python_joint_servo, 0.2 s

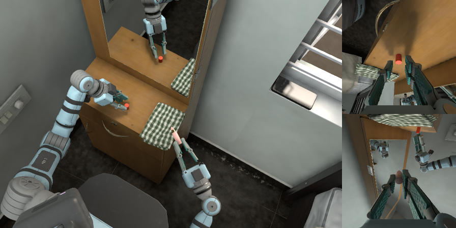R joints 5 6 101 101 -55 -85, 449 -48 133, 51 83 22, -84 54 -9, 17. L joints 37 22 89 45 -104 -40, 509 244 51, 32 -39 -86, 77 64 0, 30. Torso joints 161. Camera 72 -158 1226, 38 16 -91, 50 -87 5
right.servo_j([0.086, 0.097, 1.763, 1.754, -0.965, -1.476])
right.gripper.move(0.017)
left.servo_j([0.647, 0.381, 1.546, 0.789, -1.820, -0.706])
left.gripper.move(0.030)
torso.move(0.161)

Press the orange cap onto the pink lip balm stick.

right.servo_j([0.087, 0.097, 1.763, 1.756, -0.966, -1.477])
right.gripper.move(0.000)
left.servo_j([0.630, 0.345, 1.507, 0.746, -1.773, -0.740])
